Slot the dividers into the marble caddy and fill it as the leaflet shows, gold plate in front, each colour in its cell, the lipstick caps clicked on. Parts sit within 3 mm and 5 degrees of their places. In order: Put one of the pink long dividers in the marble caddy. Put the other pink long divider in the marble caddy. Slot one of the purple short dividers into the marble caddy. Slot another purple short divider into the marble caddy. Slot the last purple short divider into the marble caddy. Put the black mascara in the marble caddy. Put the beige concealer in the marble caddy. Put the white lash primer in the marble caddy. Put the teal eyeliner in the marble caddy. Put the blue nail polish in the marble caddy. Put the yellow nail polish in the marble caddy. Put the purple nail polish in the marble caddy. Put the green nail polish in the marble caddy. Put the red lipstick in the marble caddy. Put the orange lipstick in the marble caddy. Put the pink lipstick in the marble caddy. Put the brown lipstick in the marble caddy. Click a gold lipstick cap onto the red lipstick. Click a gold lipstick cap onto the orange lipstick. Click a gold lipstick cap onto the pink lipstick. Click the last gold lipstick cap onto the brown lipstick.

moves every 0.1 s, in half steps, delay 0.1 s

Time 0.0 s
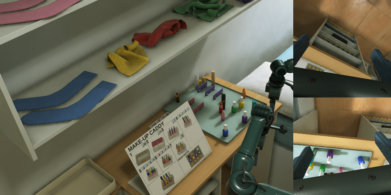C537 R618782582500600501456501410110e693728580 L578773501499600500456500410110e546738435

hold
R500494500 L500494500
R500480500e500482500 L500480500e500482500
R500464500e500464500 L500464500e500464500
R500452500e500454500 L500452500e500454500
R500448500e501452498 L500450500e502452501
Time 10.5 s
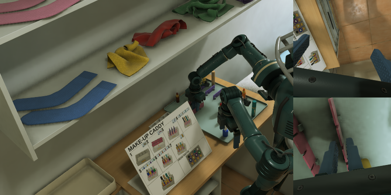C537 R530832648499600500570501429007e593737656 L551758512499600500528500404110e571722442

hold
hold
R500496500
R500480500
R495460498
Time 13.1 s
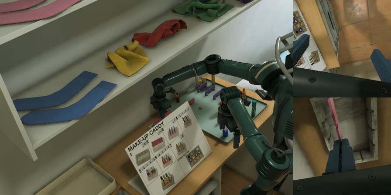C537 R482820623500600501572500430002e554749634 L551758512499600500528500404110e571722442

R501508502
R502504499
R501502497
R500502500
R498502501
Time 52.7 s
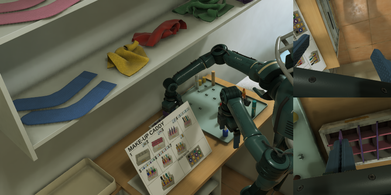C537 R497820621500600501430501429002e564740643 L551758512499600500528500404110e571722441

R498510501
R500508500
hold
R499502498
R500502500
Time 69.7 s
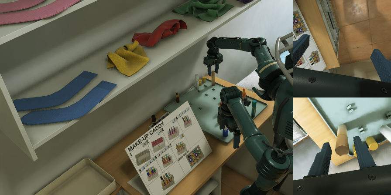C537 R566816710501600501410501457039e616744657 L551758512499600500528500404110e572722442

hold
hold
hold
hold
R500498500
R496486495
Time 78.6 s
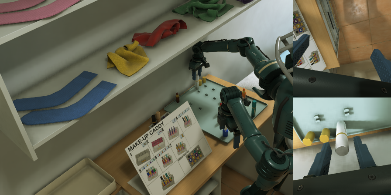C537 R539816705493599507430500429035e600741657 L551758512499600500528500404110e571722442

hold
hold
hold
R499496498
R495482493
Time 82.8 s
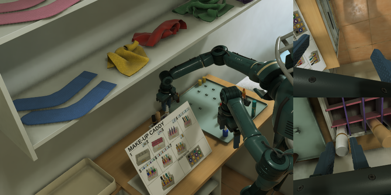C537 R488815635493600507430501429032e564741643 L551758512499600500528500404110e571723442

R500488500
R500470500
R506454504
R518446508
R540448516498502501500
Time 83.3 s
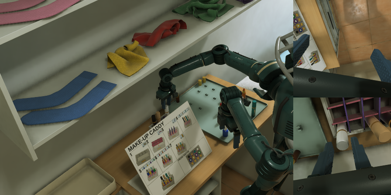C537 R489807636493600507430500429032e567740645 L551758512499600500528500404110e571723442

R567458527498506501500
R587472535497512499500
R594484537497516497500
R596490536497520497500
R596496538497520497500e591508523
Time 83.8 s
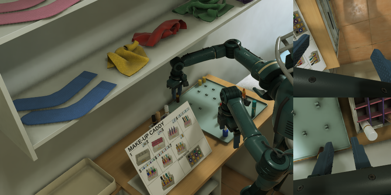C537 R509799643494600506423499436032e589739655 L551758512499600500528500404110e571723442

R596496538497520497500e593512518
R596498538497518497500e595512511
R596498538496518495500e593512505
R596498536494520496500
R598500535495520498500
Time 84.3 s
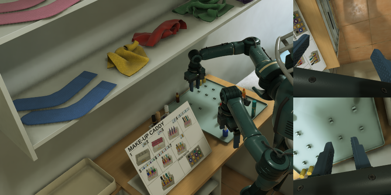C537 R535798653497600503413499451032e614742657 L551758512499600500528500404110e571723442

R596500538497518497500
R592504537497516497500e585508482
R587512535497512497500
R571518528499508498500
R547522517
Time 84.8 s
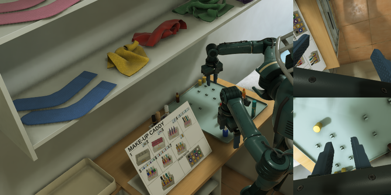C537 R560800663499600500407499464032e636743653 L551758512499600500528500404110e571723442

R522520507
hold
R501502502
hold
hold
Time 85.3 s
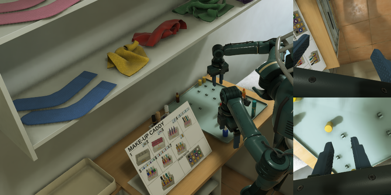C537 R564803664500600501406500465032e638743652 L551758512499600500528500404110e571723442

B501502498
B505505492
B510510484
B516516476
B522521469
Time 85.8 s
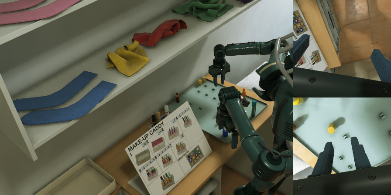C537 R568803662500600501405500469032e641743647 L548758511499600500524500403110e565723440

B526525462
B530528456
B533531452
B536533448
B537535446
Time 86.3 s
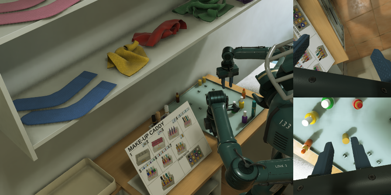C537 R579803653500600501401500485032e648743625 L534758507499600500508500400110e539723434

B538535445
B537535446
B536533448
B533531451
B530528456
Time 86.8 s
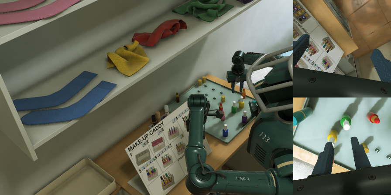C537 R589803640500600501400500505032e653743599 L517758505499600500488500401110e508723433

B526525461
B522521468
B517516475
B511511483
B505506491
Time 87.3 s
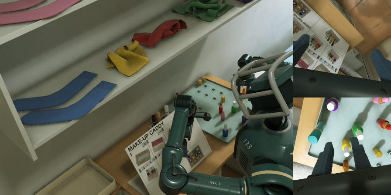C537 R594803632500600501401500516032e653743584 L507758506500600500477500403110e490723435

hold
hold
hold
hold
R503498500
R513496498
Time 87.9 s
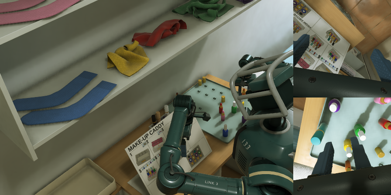C537 R595803631500600501401500516032e653743584 L507758506499600500477500403110e490723435

R528496495500500500509
R549506492
R563520491
R552528492e523508464
R531528495500502500500e511514478
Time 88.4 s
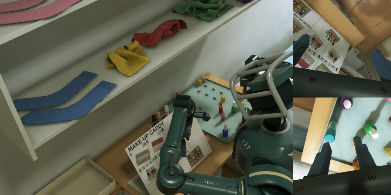C537 R606805629500600501401500516041e658743575 L507758506499600500477500403110e490723435

R513516498e505506491
Re501496498
hold
hold
R503520500
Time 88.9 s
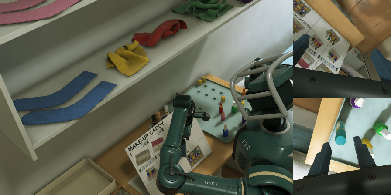C537 R608808629500600501401500517041e659744574 L507758506499600500477500403110e490723435

R503538500498500499500
R503540500
R500532500
R500518500
hold
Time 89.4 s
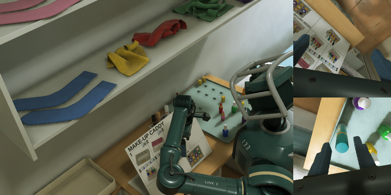C537 R609816629501600500401500517041e658746575 L507758506499600500477500403110e490723435

hold
R501500498500500500460
hold
R500500500
hold
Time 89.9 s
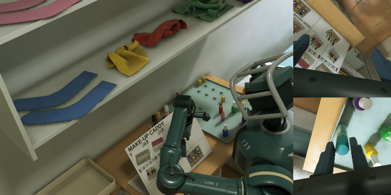C537 R609816629500600500401500517021e658746575 L507758506499600500477500403110e490723435

hold
hold
R500496500
R500480500e502504494
R496458499
R479436500
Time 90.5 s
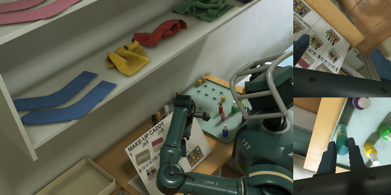C537 R609812629500600500401500517021e659745574 L507757506499600500477500403110e490722435

R459426499
R430434499
R410454497e463494555
R399470498500502500500e450504565
R395478500
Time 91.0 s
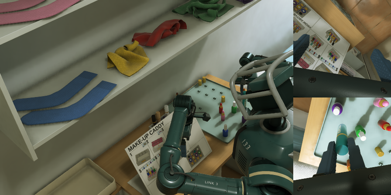C537 R590797629501600500402501518021e651742586 L507758506499600500477500403110e490723435

R394482501499502502500
R395484500499502502500
R393482499500502500500
R393482499502502501500e421500553
R393482499502502501500
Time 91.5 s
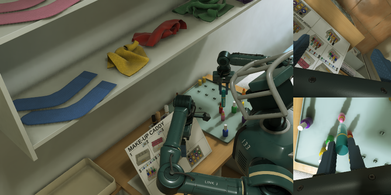C537 R558792629500600500402500520021e631740603 L507758506499600500477500403110e490723435

R395482500500504500500
R395482500
R393482499
R395484497502502501500
R395482500
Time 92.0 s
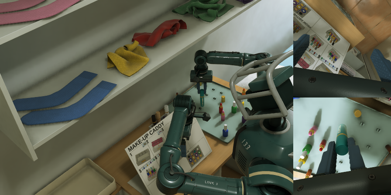C537 R532787629501600500402501522021e605738613 L507758506499600500477500403110e490723435

R395482500502502501500
R393482499
R393482499502502501500e396486493
R393484499e395480484
R395486500502502501500
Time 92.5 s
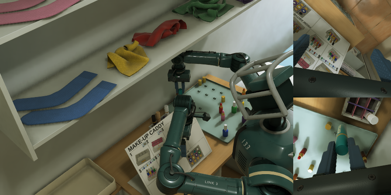C537 R501782629501600500403501524021e576735612 L507758506499600500477500403110e490723435

R397494501
R411520500500502503500
R429550500
R459576502
R482586503
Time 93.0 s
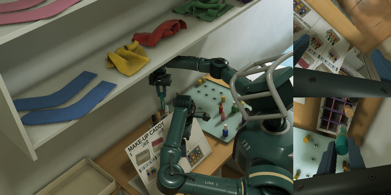C537 R483791628500600500403500525021e554738604 L507758506499600500477500403110e490723435

R496574505500500500500
R500550503
R500524500
hold
hold
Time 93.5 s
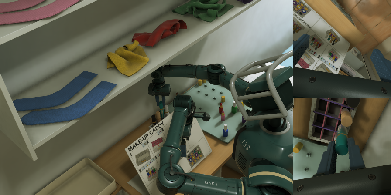C537 R482802629500600500403500525021e553743603 L507758506499600500477500403110e490723435

hold
R503508500
R504514501
R504518501
R502516501
R500518500
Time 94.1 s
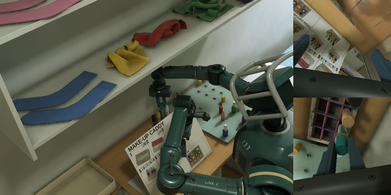C537 R483806629500600500403500525021e553744604 L507758506499600500477500403110e490723435

R500522500
R500532500
R500536500e495510496
R500530500e495506496
R500520500
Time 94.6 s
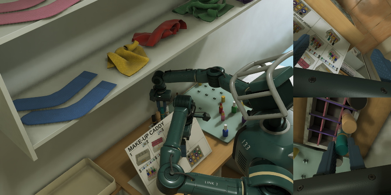C537 R483813629500600500403500525021e552746603 L507758506499600500477500403110e490723435

hold
hold
hold
R502502501500502500511
hold
hold
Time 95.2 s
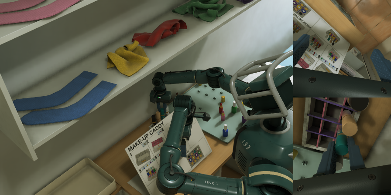C537 R483814629500600501403500525021e552747603 L507758506499600500477500403110e490723435

hold
hold
hold
R498490499
R498470499
